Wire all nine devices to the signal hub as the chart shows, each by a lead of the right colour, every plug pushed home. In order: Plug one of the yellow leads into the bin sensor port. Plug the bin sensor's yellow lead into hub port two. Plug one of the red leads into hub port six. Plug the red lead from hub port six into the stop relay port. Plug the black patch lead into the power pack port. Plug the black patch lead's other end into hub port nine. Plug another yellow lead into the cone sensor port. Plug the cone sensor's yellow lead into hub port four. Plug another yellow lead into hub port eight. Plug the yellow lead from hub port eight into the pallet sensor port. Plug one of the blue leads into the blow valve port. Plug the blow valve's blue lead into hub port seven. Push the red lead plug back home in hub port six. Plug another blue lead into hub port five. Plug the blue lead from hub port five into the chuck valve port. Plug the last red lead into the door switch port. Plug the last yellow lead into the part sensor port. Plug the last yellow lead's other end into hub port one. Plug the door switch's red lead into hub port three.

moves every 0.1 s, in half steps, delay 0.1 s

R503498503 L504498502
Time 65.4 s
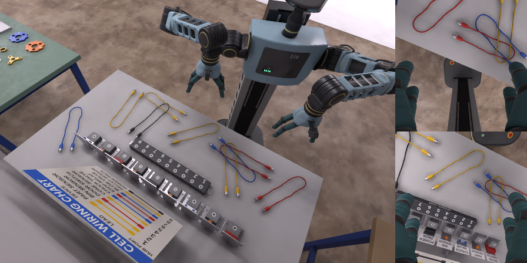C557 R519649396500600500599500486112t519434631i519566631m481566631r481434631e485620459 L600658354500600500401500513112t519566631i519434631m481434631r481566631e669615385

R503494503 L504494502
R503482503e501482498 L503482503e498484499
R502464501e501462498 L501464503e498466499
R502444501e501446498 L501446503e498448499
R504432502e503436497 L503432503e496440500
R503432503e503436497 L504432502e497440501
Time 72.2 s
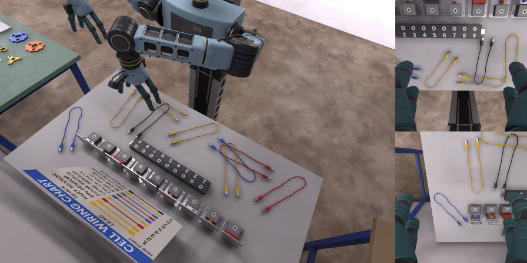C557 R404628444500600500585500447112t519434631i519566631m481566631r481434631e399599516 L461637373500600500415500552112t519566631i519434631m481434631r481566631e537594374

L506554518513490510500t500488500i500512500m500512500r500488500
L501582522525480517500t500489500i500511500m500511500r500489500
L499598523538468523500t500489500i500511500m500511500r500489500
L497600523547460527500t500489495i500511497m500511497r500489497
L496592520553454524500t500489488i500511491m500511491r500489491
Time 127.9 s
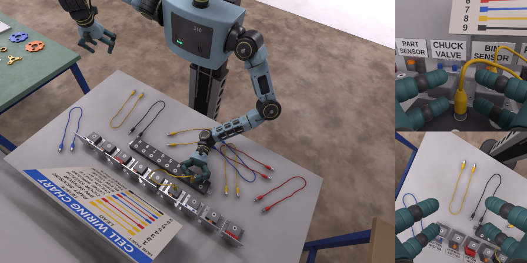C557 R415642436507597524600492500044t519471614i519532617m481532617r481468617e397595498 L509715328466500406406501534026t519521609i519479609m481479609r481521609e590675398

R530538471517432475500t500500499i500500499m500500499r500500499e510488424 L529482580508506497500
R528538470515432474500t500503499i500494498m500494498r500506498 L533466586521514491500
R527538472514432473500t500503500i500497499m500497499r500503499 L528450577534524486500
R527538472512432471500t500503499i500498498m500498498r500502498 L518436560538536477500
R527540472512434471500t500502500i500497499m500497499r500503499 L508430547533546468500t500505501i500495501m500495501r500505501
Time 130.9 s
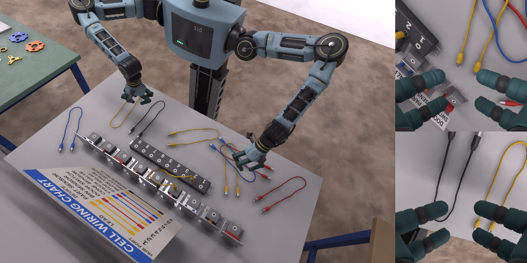C557 R445698417498600506401498511025t519479609i519521609m481521609r481479609e396619467 L561700336467592477592536512029t519522609i519477609m481477609r481523610e616603398

R510516502494492498500 L550514473495564461500t500493496i500509495m500509495r500490494
R504506502 L549514471498564464500t500498499i500503499m500503499r500497498
L550514469500566465500t500501501i500498501m500498501r500502501
R498500504 L550516469502566468500t500503502i500496503m500496503
L549518466505566472500
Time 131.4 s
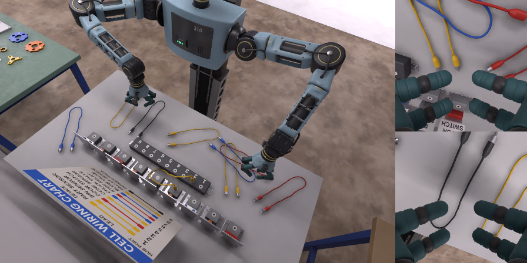C557 R447702417500600500400500503025t519479609i519521609m481521609r481479609e395621467 L572703330484597484594511469020t519519608i519482607m481483607r481518607e616610394

L548522464508566475500
L547526461509564478500
L547534461510562482500
L547540461511558485500
L541542470510544491500
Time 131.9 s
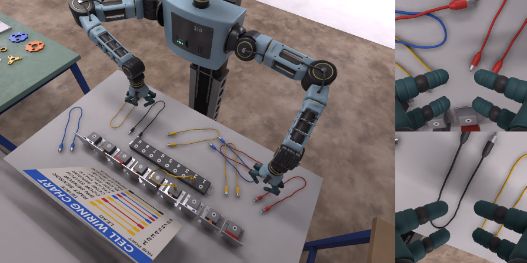C557 R447702417500600500400500503025t519479609i519521609m481521609r481479609e395621467 L582708322496600495571499430025t519521609i519480609m481480609r481521609e614625390

L531538478507530494500
L518526488
hold
L502502501499502497500
hold
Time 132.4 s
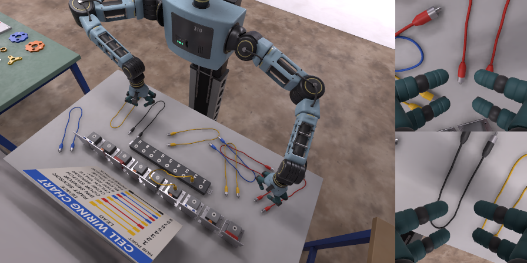C557 R447702417500600500400500503025t519479609i519521609m481521609r481479609e395621468 L588715317499600500555501416025t519521609i519480609m481480609r481521609e611637388

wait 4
L498496504
R498498504
hold
hold
R498500504 L498498504
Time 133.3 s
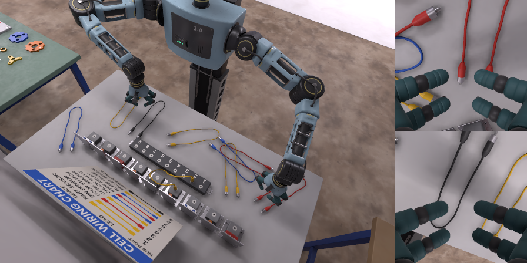C557 R447701417500600500400500503025t519479609i519521609m481521609r481479609e395621468 L588715317500600500555500416025t519521609i519480609m481480609r481521609e610637387

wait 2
L501518503500504500500
L501542503500508500500
L504570502500512500500
L504586502498514499500
L504582502498512499500
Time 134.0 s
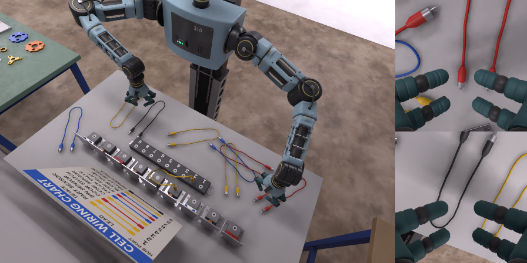C557 R447702417500600500400500503025t519479609i519521609m481521609r481479609e395621468 L588721317499600501552501414025t519521609i519480609m481480609r481521609e609641387

L501568503
L501546503
L500530504t500495500i500505500m500505500r500495500
L501516503
L499508502t500495500i500505500m500505500
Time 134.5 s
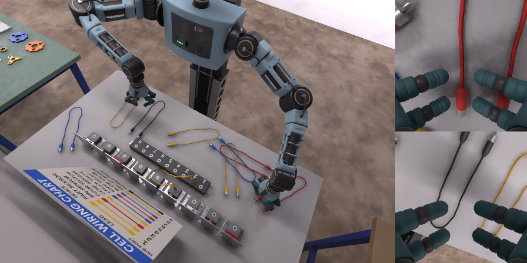C557 R447702417500600500400500503025t519479609i519521609m481521609r481479609e395621468 L589734317500600500547501412023t519520609i519480609m481480609r481520609e605649386

L499504502t500495500i500505500m500505500r500495500
Lt500495500i500505500m500505500r500495500
L498502504t500495500i500505500m500505500
Lt500495500i500505500m500499500r500501500
Lt500495500i500505500m500499500
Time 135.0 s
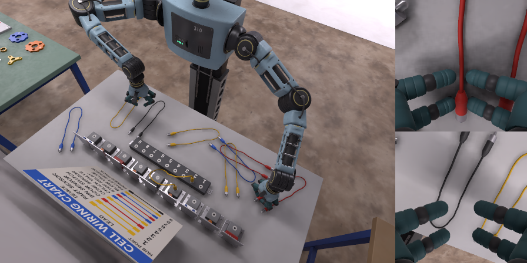C557 R447702417500600500400500503025t519479609i519521609m481521609r481479609e395621468 L589735317500600500547500412007t519512609i519488609m481487609r481514609e604650386

L501504503t500495500i500505500
L501504503t500495500i500505500
Lt500498499i500503499m500503499r500497499
Lt500494495i500509493m500510494r500490494
Lt500490491i500515487m500516488r500484489
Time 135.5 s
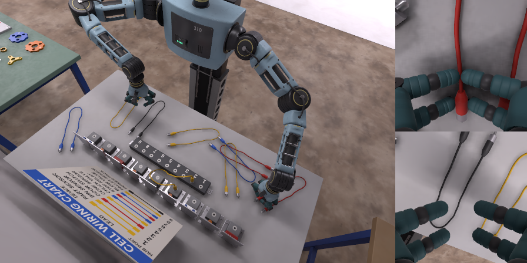C557 R447702418500600500400500503025t519479609i519521609m481521609r481479609e395621468 L589735317500600500547500412000t519507610i519491610m481486609r481515609e604650386

Lt500489491i500517486m500516487r500484488
hold
Li500515487
Li500514488
L501500503
L501494503
L500486504
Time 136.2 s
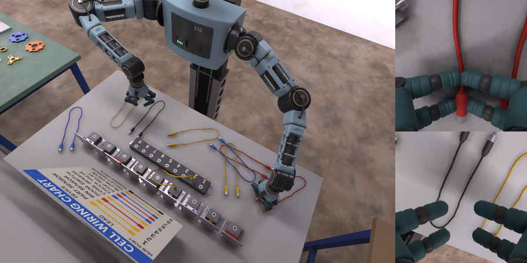C557 R447702418500600500400500503025t519479609i519521609m481521609r481479609e395621468 L589735317500600500547500412000t519506608i519494607m481489607r481513608e604650386

L500474504
L501454507
L503434512
L513416516493502495500
L518400519483506489500
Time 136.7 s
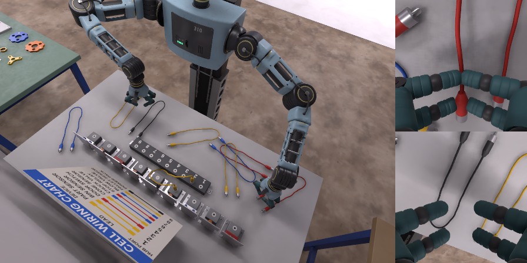C557 R447702417500600500400500503025t519479609i519521609m481521609r481479609e395621468 L589728318500600499547499412000t519506608i519494607m481489608r481513608e607645387

L523394518471510481500
L521396517461516475500
L516404518453520472500
L515412515451524473500
L512422514452526475500
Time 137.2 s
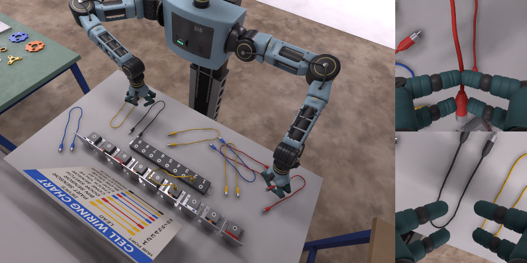C557 R447702417500600500400500503025t519479609i519521609m481521609r481479609e395621468 L594708319515596474537471412000t519506608i519494607m481489608r481513608e615617391

L512432512455528477500
L509438510458530480500
L508442508460530481500i500513489
L506444507460530481500
L505444504461530479500
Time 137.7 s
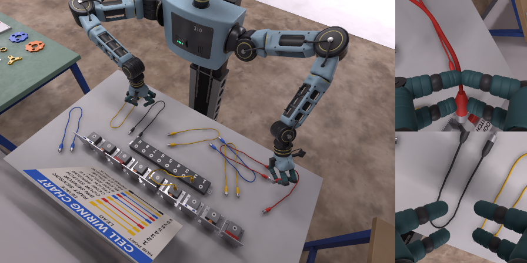C557 R447702417500600500400500503025t519479609i519521609m481521609r481479609e395621468 L597695320520580443513441421000t519506608i519494607m481489608r481513608e613597397

L503444503461532479500
L503442503461534479500
L503442503462536477500
L503440503462538477500
L500440504463540476500
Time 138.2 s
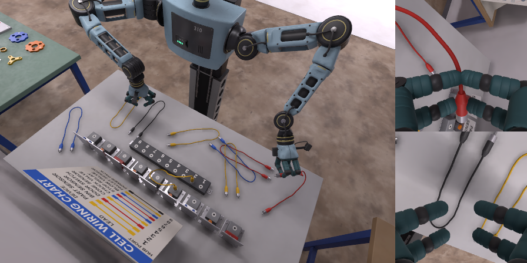C557 R447702417500600500400500503025t519479609i519521609m481521609r481479609e395621468 L598683320514559421487422439000t519505607i519494607m481489608r481513608e616593407

L500440506464540476500
L500442506464540476500
L499442508467540475500
L499444508469542476500e518512555
L498444510470542474500e517514557
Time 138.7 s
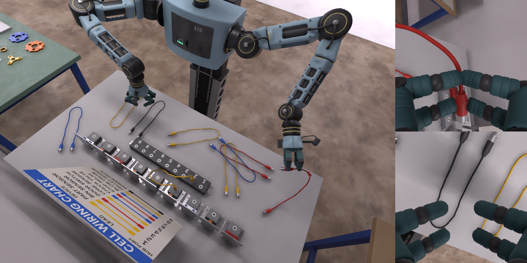C557 R447702417500600500400500503025t519479609i519521609m481521609r481479609e395621468 L597671320498537407460415466000t519505607i519495607m481489608r481513608e619593417

L499446513472540475500
L498448514472540475500
L498448514474538474500
L497448516474540474500
L497444516473540471500
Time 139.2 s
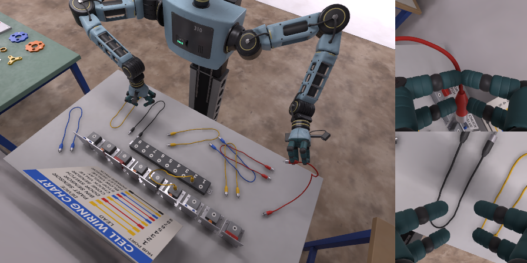C557 R447702417500600500400500503025t519479609i519521609m481521609r481479609e395621468 L597660322477521405440420496000t519506608i519494607m481489608r481513608e622595427

L498442521473544471500
L497438523472548469500
L495436528470550468500
L495432533467554464500
L494430534465556464500
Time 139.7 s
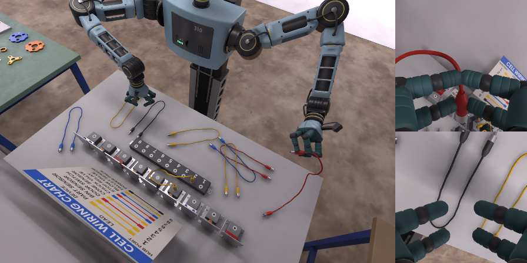C557 R447702417500600500400500503025t519479609i519521609m481521609r481479609e395621468 L596648326453511413429436531000t519506608i519494607m481489608r481513608e620591431

L494426539465556466500
L495426542464558467500
L497424544462558467500
L499422548461556468500
L499422549462554471500
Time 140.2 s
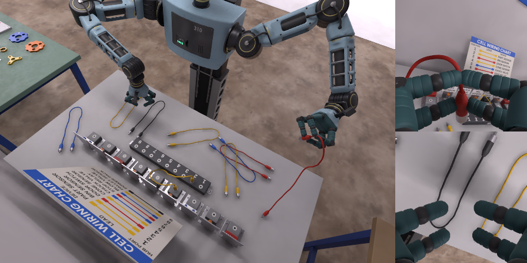C557 R447702417500600500400500503025t519479609i519521609m481521609r481479609e395621468 L595633334425507434436466569000t519506608i519494607m481489608r481513608e617586430

L499422549464552476500
L500424546467548480500i500513489
L500430541471540486500
L500436535476532490500
L500444530482526492500
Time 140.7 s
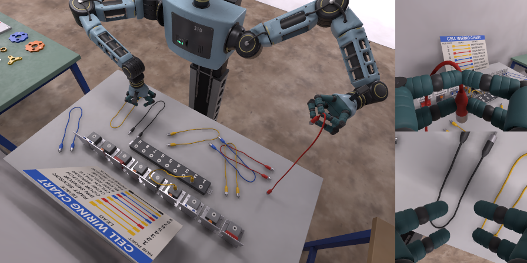C557 R447702417500600500400500503025t519479609i519521609m481521609r481479609e395621468 L595619343409509460459492591000t519506608i519495607m481489608r481513608e616585430

L499454523487518495500
L499464517491512496500
L499476513
hold
hold
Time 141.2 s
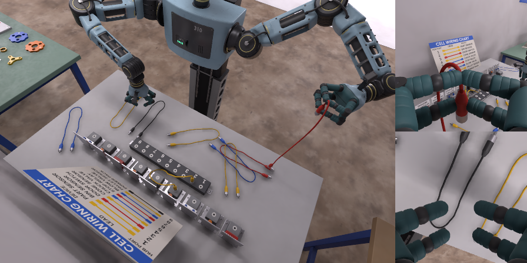C557 R447702417500600500400500503025t519479609i519521609m481521609r481479609e395621468 L595612347406509469468500595000t519506608i519495607m481489608r481513608e615584430

L498496504
L498496504499500502500
hold
L498498504
hold
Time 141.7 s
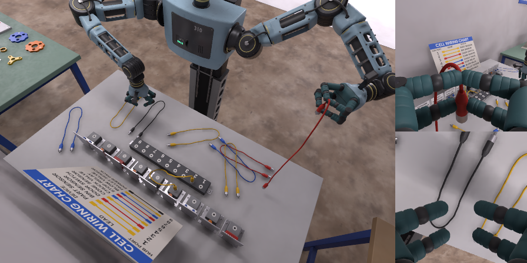C557 R447702417500600500400500503025t519479609i519521609m481521609r481479609e395621468 L595611347405509469469500595000t519506608i519495607m481489608r481513608e615584431

hold
hold
hold
hold
R494500508 L494498504
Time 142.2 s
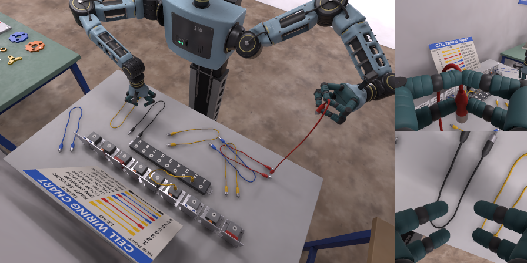C557 R447702417500600500400500503025t519479609i519521609m481521609r481479609e395621468 L595611347405508469469500595000t519506608i519495607m481489608r481513608e616584431

R484500517498498499500 L488496503500502500500
R466498534499494497500 L479496504502502501500
R449498550497486497500 L469494506504504502500
R433498567495478496500 L458492508507508503500
R421498579495470496500 L446490510509512504500
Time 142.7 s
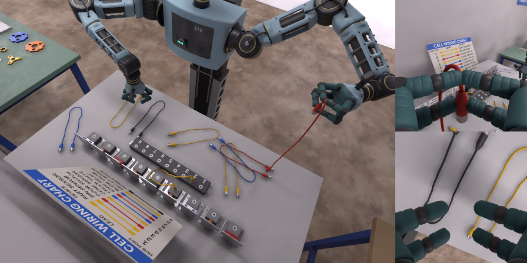C557 R442701423501600499400501499025t519479609i519521609m481521609r481479609e393621475 L592611347405508470470498595000t519506608i519495607m481489608r481513608e615583431

R413498587496466498500 L433488509514516508500
R414500590499464502500 L424486509516520509500
R417504589502466505500 L417486511519524510500
R424506583504470506500 L414486514522526509500
R438504569505480504500 L412486517524528510500
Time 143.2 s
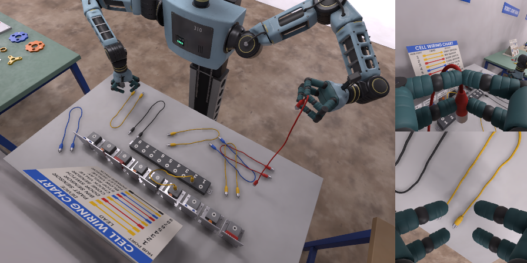C557 R425701439502600497403501476025t519479609i519521609m481521609r481479609e391623503 L577609349402506483483487598000t519506608i519495607m481489608r481513608e613581429

R455502550505488504500 L412486519526530511500
R474502530 L411486521525532513500
L413488522525534513500
R495500507 L411488525523536512500
L414488529524536510500
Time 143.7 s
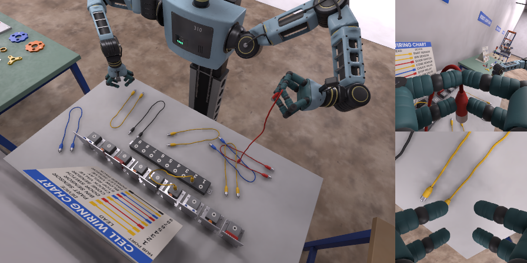C557 R418702447500600499405500469025t519479609i519521609m481521609r481479609e394625517 L559606353400499505505469595000t519506608i519495607m481489608r481513608e612580423

L414490533522538509500
L416490539519538510500
L418490541519538510500
L419490544517538511500
L420492546515540511500
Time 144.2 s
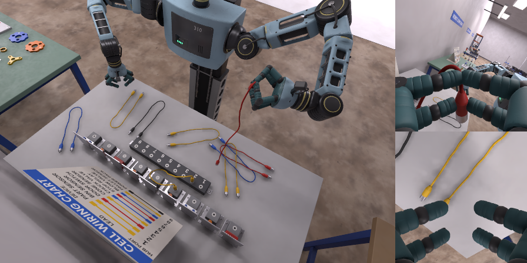C557 R417702447500600500405500469025t519479609i519521609m481521609r481479609e394625517 L542604360405490531532457584000t519506608i519495607m481489608r481513608e612583414

L423494550512540512500
L425496553510540513500e494532441
L427496556508538512500
L429498561505538513500
L432500564502536516500
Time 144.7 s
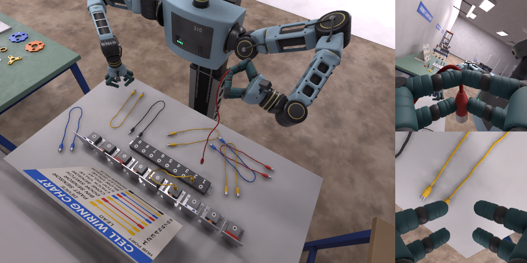C557 R418702447500600500405500469025t519479609i519521609m481521609r481479609e394625517 L526603371419480554557454568000t519506608i519495607m481489608r481513608e611589403

L439502568497534516500
L444504570494530519500
L449506574490528519500e477528451
L454508578486524522500e470512457
L457512582484522523500
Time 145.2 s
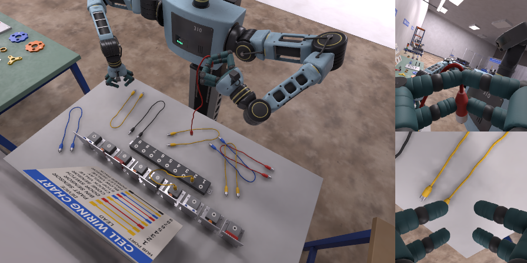C557 R418702447500600500405500469025t519479609i519521609m481521609r481479609e394625517 L514603385436473572576464554000t519506608i519495607m481489608r481513608e609598391

L462514586483518525500
L467516588483514525500
L473516589480510526500
L478518588481506525500
L479518585482504523500
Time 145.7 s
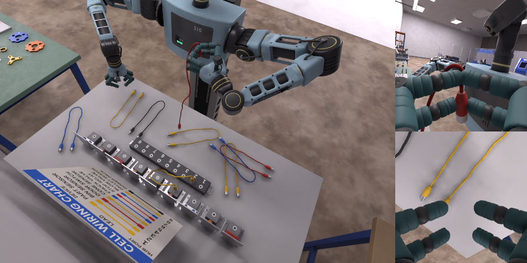C557 R417702447500600500405500469025t519479609i519521609m481521609r481479609e394625517 L507606402450472582587484547000t519506608i519495607m481489608r481513608e603597385

L483516577486502518500
L482514568487500514500
L484512558489500511500
R502500501 L485508550492500508500
L488506538
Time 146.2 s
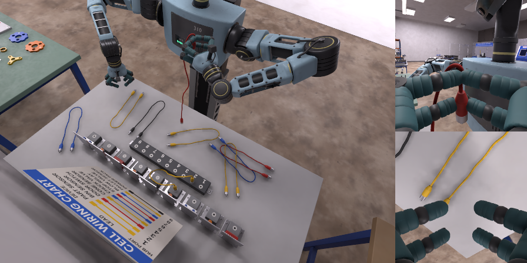C557 R417702447500600500405500469025t519479609i519521609m481521609r481479609e394625517 L504609416455474585588498547000t519506608i519495607m481489608r481513608e599596383

L490504528497498503500
hold
hold
hold
hold
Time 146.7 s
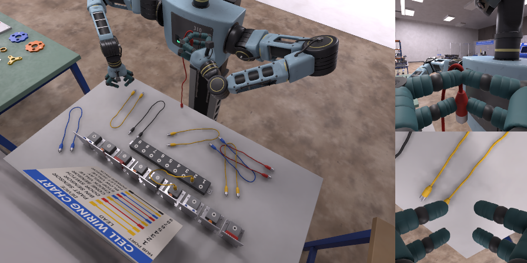C557 R417702447500600500405500469025t519479609i519521609m481521609r481479609e394625517 L502610420454474585588500547000t519506608i519495607m481489608r481513608e597595382

hold
hold
L503500503
R502498501
hold
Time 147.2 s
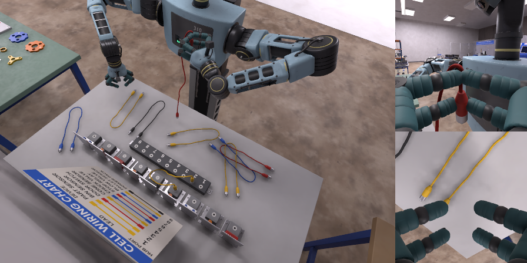C557 R417702447500600500405500469025t519479609i519521609m481521609r481479609e394625517 L502610420454474585588500547000t519506608i519495607m481489608r481513608e598595382

L504500502
hold
hold
hold
hold
